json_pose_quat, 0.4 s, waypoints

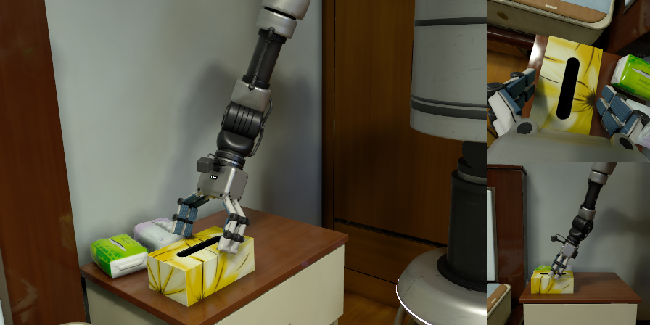R 392 466 75, 1 50 -87, 100 -1 0, 120. Camera -295 1085 472, 65 -71 -25, -74 -67 -4
{"arm": {"position": [0.392, 0.466, 0.075], "rotation": [0.181, -0.685, -0.682, -0.184], "gripper": 0.120}}

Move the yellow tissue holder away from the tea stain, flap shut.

{"arm": {"position": [0.390, 0.442, 0.148], "rotation": [0.181, -0.684, -0.683, -0.181]}}
